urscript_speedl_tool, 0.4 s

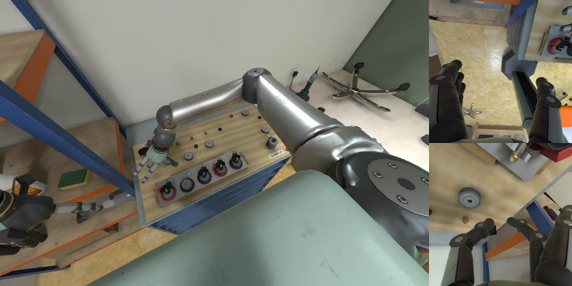R -275 598 322, -44 90 6, -43 -15 -89, 22, tips 0 -21 145, 23 101 131, 0 19 147, -23 103 129. L -408 445 55, 0 100 0, 90 0 43, 126, tips 0 76 145, 23 -74 147, 0 -74 147, -23 -74 147. Base. Camera 1550, 0 81 58, 100 0 0

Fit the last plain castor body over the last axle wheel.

speedl(in_tool([-0.181, -0.092, 0.081, 0.05, 0.04, 0.00]), a=5) # right
rq_move(210) # right
set_thumb([0.000, 0.000, 0.000]) # right
set_index([0.000, 0.001, -0.003]) # right
set_middle([0.000, 0.000, 0.000]) # right
set_ring([0.000, 0.001, -0.003]) # right
speedl(in_tool([0.000, 0.000, 0.000, 0.00, 0.00, 0.00]), a=5) # left
rq_move(0) # left
set_thumb([0.000, 0.000, 0.000]) # left
set_index([0.000, 0.000, 0.000]) # left
set_middle([0.000, 0.000, 0.000]) # left
set_ring([0.000, 0.000, 0.000]) # left
set_base([0.000, 0.000, 0.000])
